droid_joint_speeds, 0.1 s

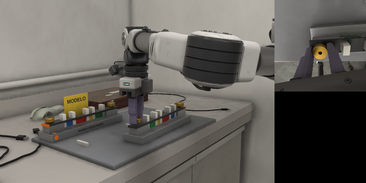R joints -93 94 83 121 -97 -94 -48, 591 222 81, 1 1 -100, 33 -94 0, 27. Torso joints 662. Camera -52 834 317, 71 -68 -18, -69 -72 -2

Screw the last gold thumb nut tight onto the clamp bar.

[0.00, -0.09, -0.02, 0.01, 0.07, -0.05, 2.10, 0.83, 0.012]
